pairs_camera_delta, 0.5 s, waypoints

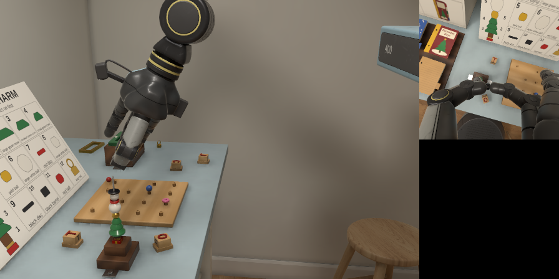R -165 36 764, -47 84 26, -11 -35 93, 5, tips 0 -17 158, 30 110 168, 0 11 160, -30 111 168. Base. Camera 1261, 0 -95 -31

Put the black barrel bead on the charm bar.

position x=-7 y=+16 z=-26 rotation rx=+0.1 ry=+0.0 rz=+0.0 grip=-5 thumb thumb_x=+0 thumb_y=+3 thumb_z=-1 index index_x=+0 index_y=+0 index_z=+0 middle middle_x=+0 middle_y=-4 middle_z=-2 ring ring_x=+0 ring_y=+0 ring_z=+0 | base forward=+0 left=+0 turn_left=+0.0
